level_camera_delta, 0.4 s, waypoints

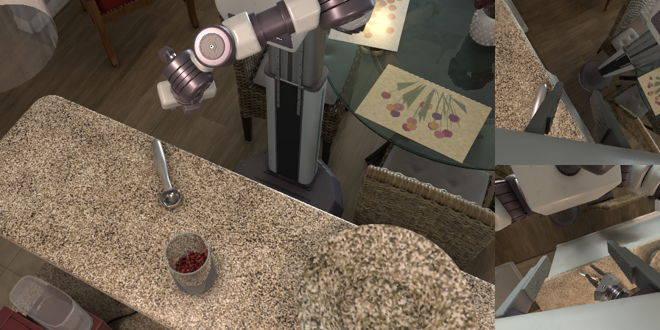R -122 691 948, 19 98 -2, 84 -18 -50, 104. L -187 935 745, -19 88 44, 95 4 31, 48. Camera 1058, -4 85 52, 100 5 0

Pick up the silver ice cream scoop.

R498500501500500500500 L417562449461495490500
